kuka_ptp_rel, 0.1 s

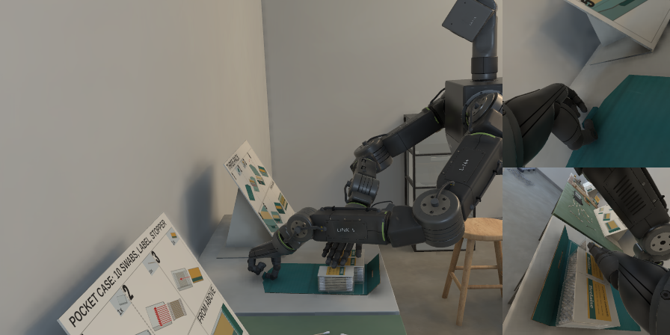R joints 61 -5 -91 81 41 -47 29, 407 250 22, 5 11 -99, 39 91 13, 25, tips 47 87 62, 22 122 80, 3 127 88, -15 122 82, -34 103 71. L joints 37 44 -42 78 55 -38 -5, 629 286 0, 21 -3 -98, -90 38 -20, 7, tips 15 -26 89, 15 -54 91, 5 -36 62, -8 -33 55, -18 -33 50. Torso joints 700. Base. Camera 400 1532 532, 18 -96 -19, -98 -17 -7

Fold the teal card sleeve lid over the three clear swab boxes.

R: PTP_REL {A1 -0.01, A2 0.01, A3 0.00, A4 0.05, A5 -0.05, A6 -0.02, A7 0.05}
R: GRIP(22.1)
L: PTP_REL {A1 -0.24, A2 0.32, A3 0.11, A4 0.64, A5 -0.24, A6 -0.14, A7 0.45}
L: GRIP(7.5)
